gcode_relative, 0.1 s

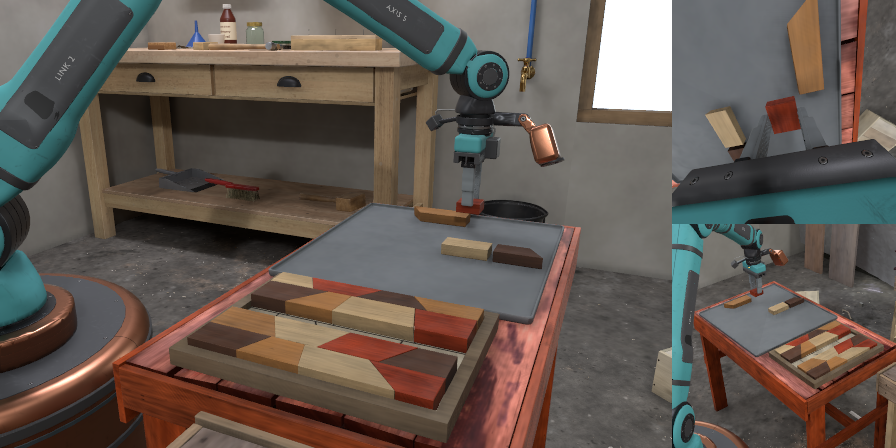R 768 486 637, 0 0 -100, 6 100 0, 38. Camera 939 -603 926, -36 88 -30, 93 38 -1

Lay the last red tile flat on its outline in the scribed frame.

G91 G1 X-9.9 Y-25.1 Z2.1 A0.0 B0.0 C0.0 S28.0
